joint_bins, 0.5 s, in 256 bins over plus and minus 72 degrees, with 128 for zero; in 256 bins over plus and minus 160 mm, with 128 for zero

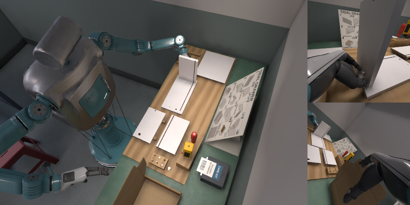R joints 64 108 -56 122 140 -33 -49, 416 -356 308, 32 28 -91, 68 59 42, 96, tips 15 -12 123, 21 106 124, 4 106 125. L joints 22 40 20 62 84 -79 -20, 482 459 58, 1 -70 -71, -100 -1 0, 19, tips 15 -21 124, 15 -67 126, 7 -44 71. Torso joints 306. Base. Camera 800 -371 1172, -32 42 -85, 89 45 -11

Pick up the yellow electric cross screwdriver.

128 128 128 128 128 128 128 255 128 128 128 128 128 128 128 128 128 134 132 127 116 129 125 121 0 129 112 125 130 142 124 128 129 127 128 128 128 128
